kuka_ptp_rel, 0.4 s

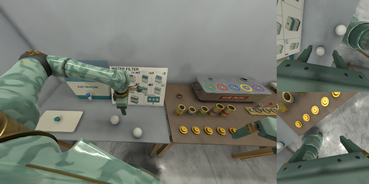R joints 94 72 -88 124 -126 110 -163, 385 -318 270, 0 0 -100, 0 -100 0, 110. L joints 90 55 -101 127 105 -94 35, 370 219 186, 1 0 -100, -92 -39 0, 69. Torso joints 344. Base. Head 24 48. Camera 136 32 638, 61 27 -74, 41 -91 0

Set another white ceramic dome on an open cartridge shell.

L: PTP_REL {A1 -8.26, A2 -14.25, A3 -5.39, A4 -1.43, A5 -13.29, A6 3.43, A7 43.88}
